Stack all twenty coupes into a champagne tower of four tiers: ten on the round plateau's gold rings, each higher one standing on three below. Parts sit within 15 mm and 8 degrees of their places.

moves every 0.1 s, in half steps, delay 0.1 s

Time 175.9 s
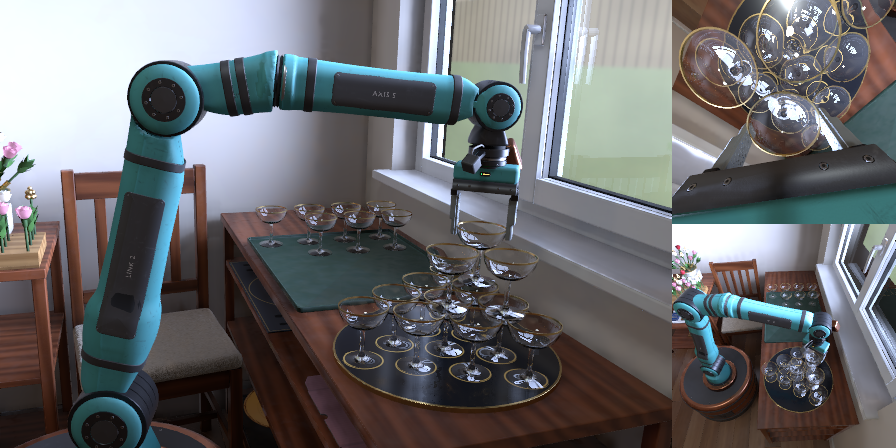C515 R567585530500600501406500533087

R497528497498500499500
R496524499
R498516499
R498510499
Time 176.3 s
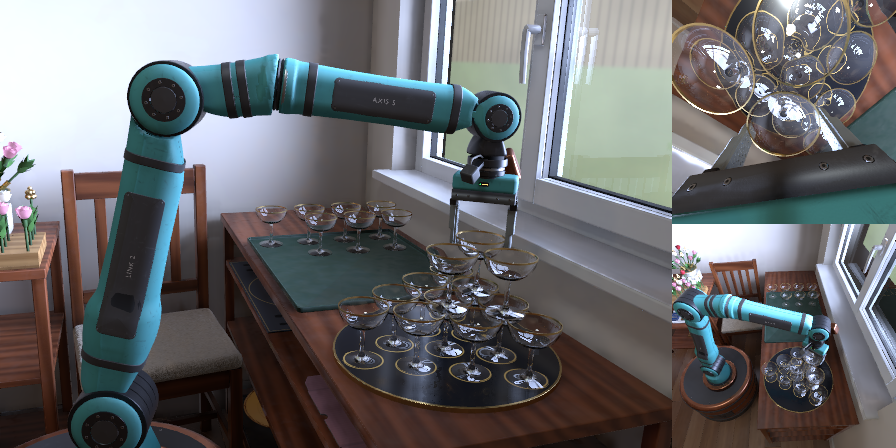C515 R567590529500600500406500533087

hold
R496500499500500500515
hold
hold
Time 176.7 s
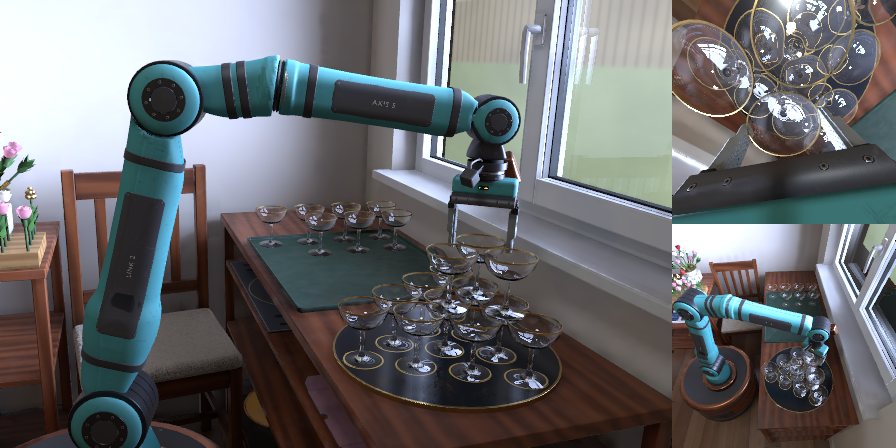C515 R567591529500600500406500533101

hold
R498496499
R498486499
R498472499
R498448499
R496428501
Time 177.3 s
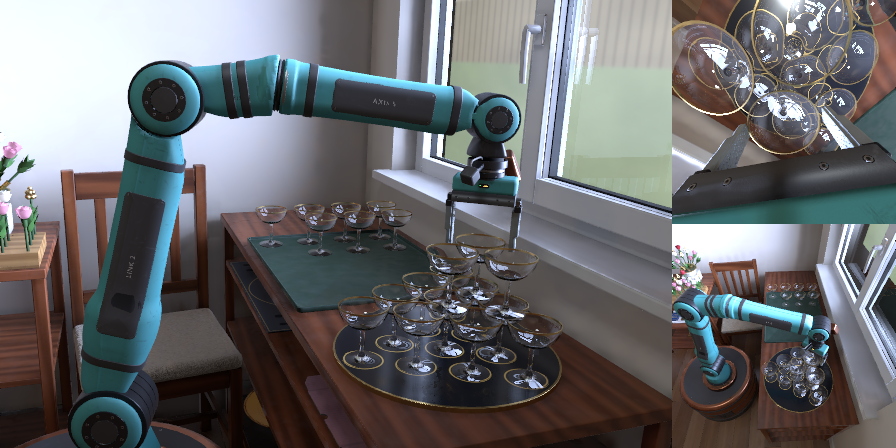C515 R567588530500600500406500533102

R490424512
R482434528
R469458558
R456478583500502500509
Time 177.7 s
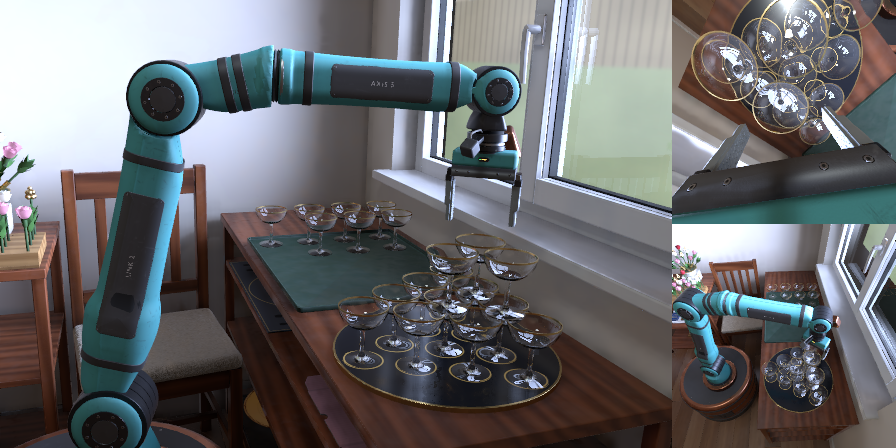C515 R565576533500600500406500533102

R445496605
R441506612
R440512616502502501500
R440516616
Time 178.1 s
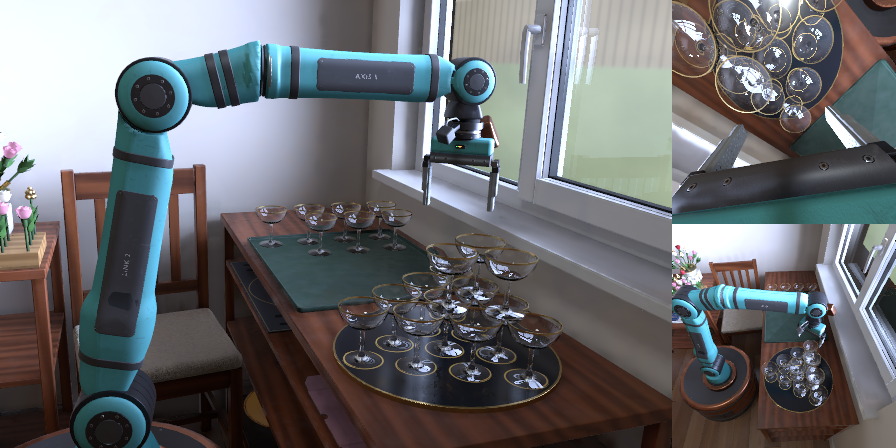C515 R556575551500600499406500534110

R440520616502504501500
R438520615
R438522615502504499500
R438524615
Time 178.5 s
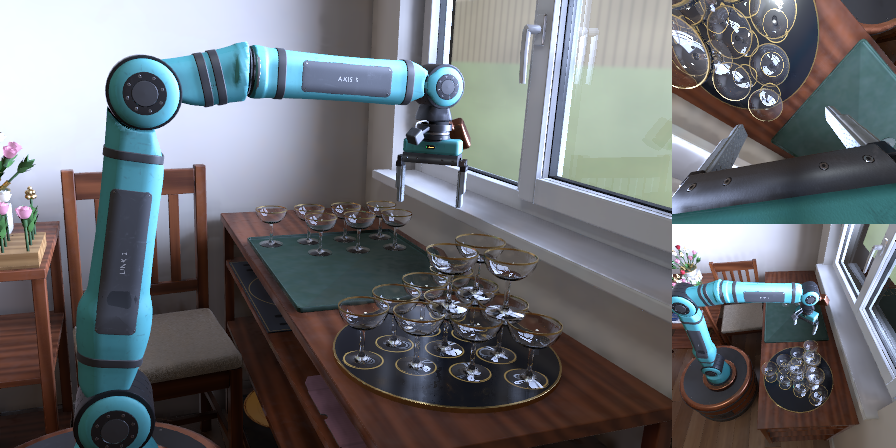C515 R547579569500600499407500536110

R438526615502504501500
R440526616
R440528616502504501500
R440528616502504501500
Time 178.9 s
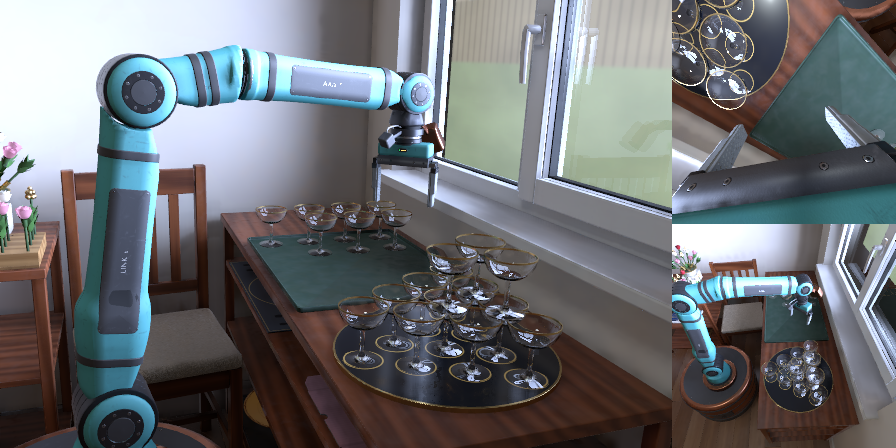C515 R535584593500600499407500538110

R438528615
R440530614502504501500
R440530614
R440530614502504501500
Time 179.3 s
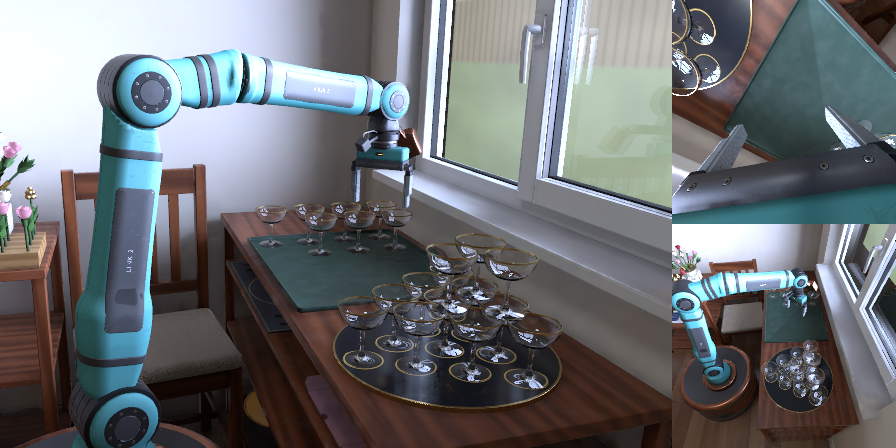C515 R526589611500600500408500540110

R440530616
R440530616500504500500
R440532614
R440532614502504501500
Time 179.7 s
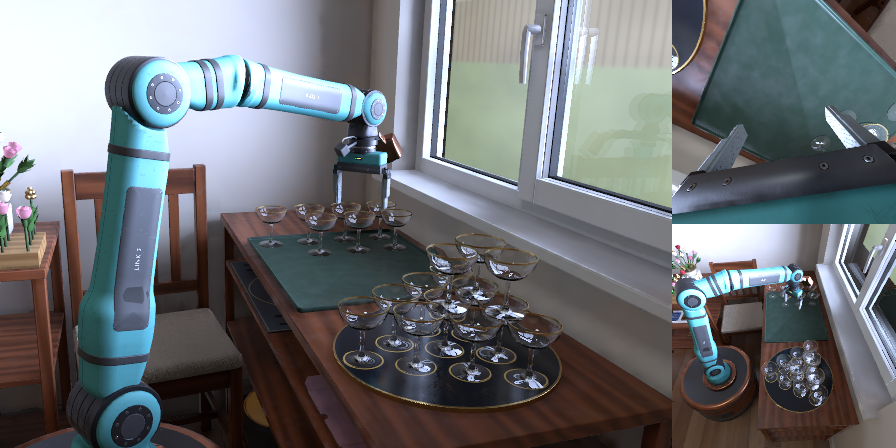C515 R514596634500600499409500542110

R440530614
R440530614502504501500
R440530614
R443530613
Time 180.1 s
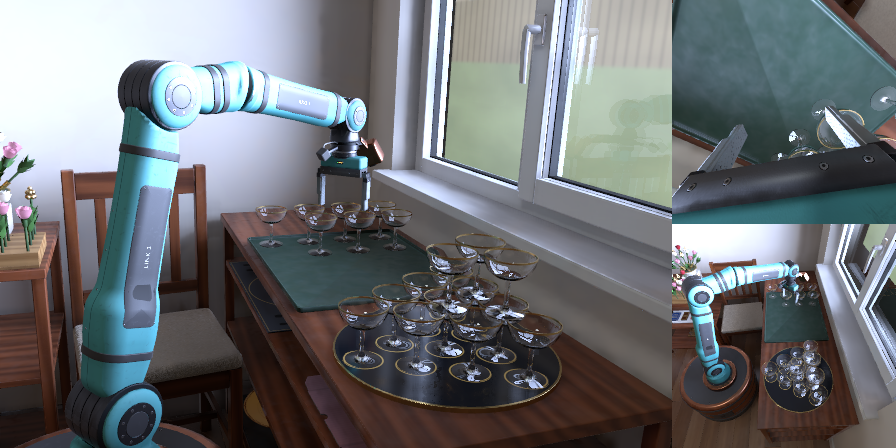C515 R504602655500600500410500544110

R446528601502502501500
R454524587
R465516563
R476510541
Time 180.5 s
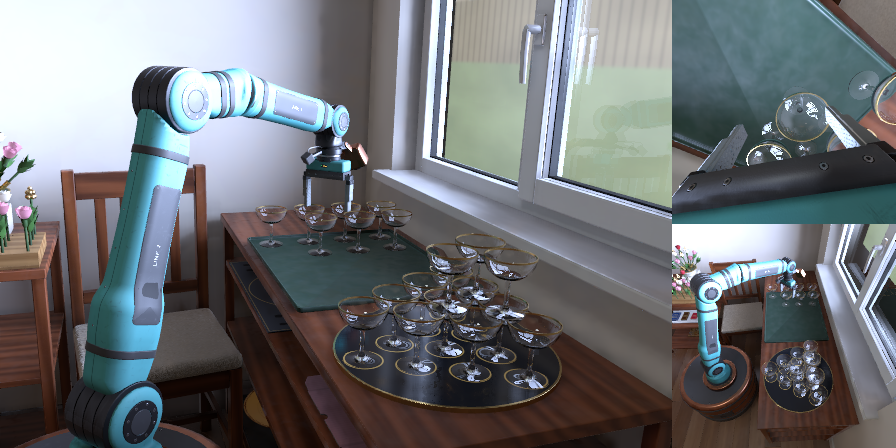C515 R495607673500600500411500545110

R488502520
hold
R498498501
hold
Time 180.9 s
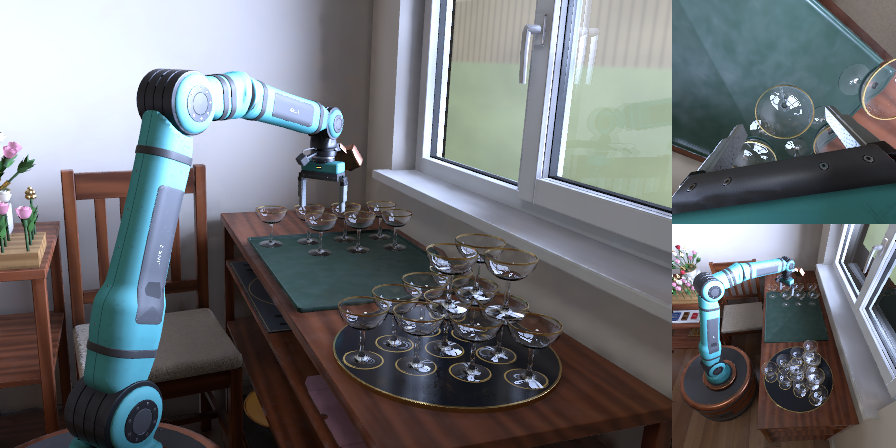C515 R493608677500600500411500545110

hold
R498512499
R497526497
R497540497
R499540498
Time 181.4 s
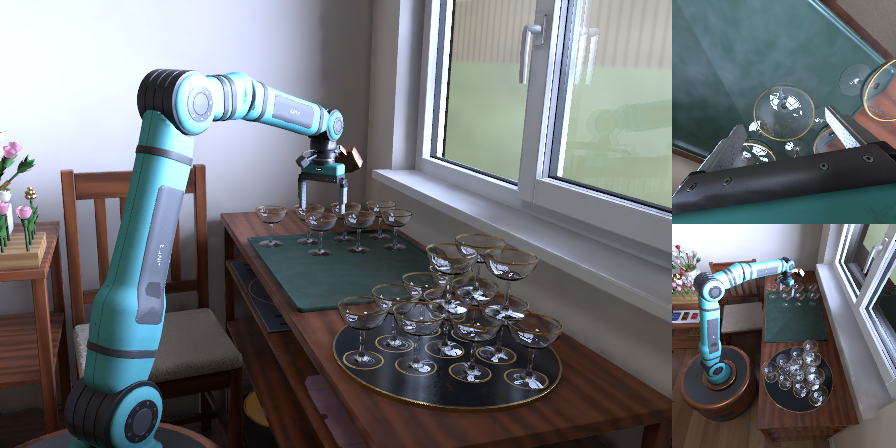C515 R493612677499600500411499545110

R498532499
R498522499
R496508499501500498500
hold
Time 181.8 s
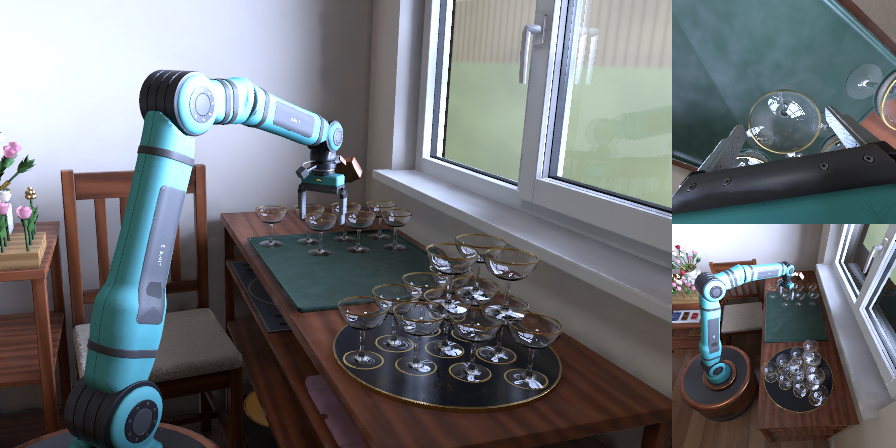C515 R493617677500600500411500545110

R498498499
R498498499500500500472
hold
hold
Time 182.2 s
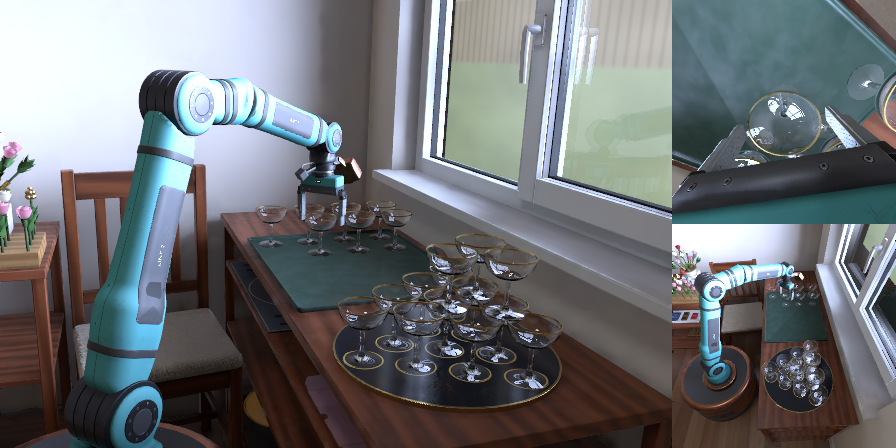C515 R493618677500600500411500545094

hold
R499494498
R499486498
R500474494
R504460478500498500500
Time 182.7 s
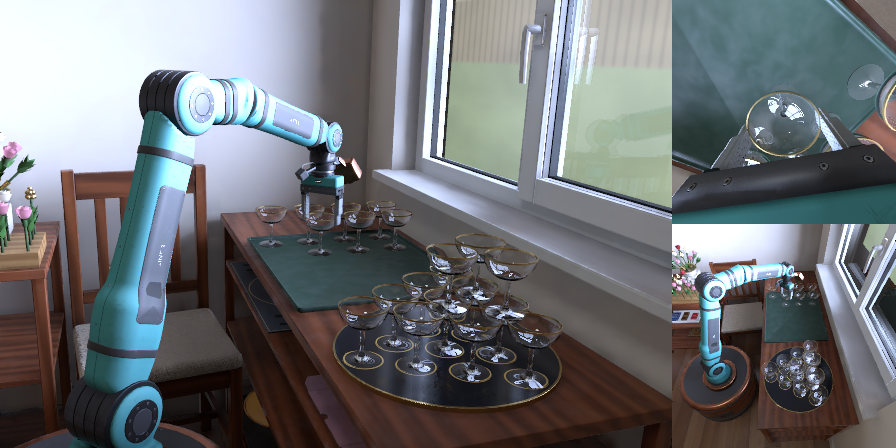C515 R493617677500600500411500545087

R513452456500494500500
R523446426500488500500
R532448403500482500500
R538452388500478500500
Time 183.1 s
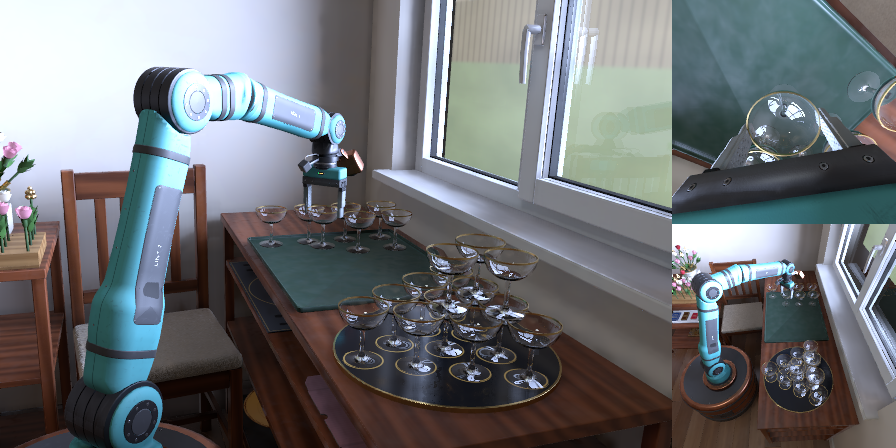C515 R496609668500600500409500540087

R540458382500476500500
R540462382499476498500
R538464380499474498500
R538464380498472499500
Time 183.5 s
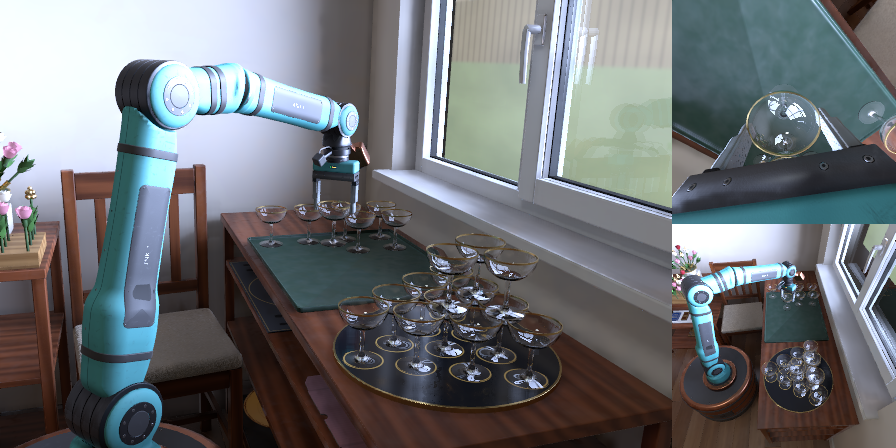C515 R502603650500600501404499528087

R541466379500470500500
R540466380500468500500
R540468380500468500500
R540468380498468499500
